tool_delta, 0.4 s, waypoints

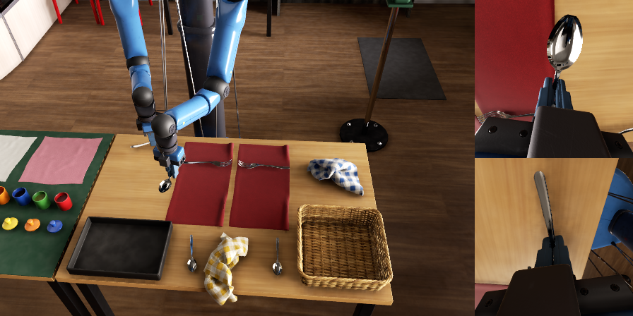R -372 1128 1200, 0 100 0, -17 0 99, 6. L -264 1082 985, -1 100 0, -94 -1 33, 6. Base. Camera 1156, -2 72 70, 100 3 0

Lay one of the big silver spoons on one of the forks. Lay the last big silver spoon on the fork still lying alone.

R478485455499500503494 L461444500500500530494
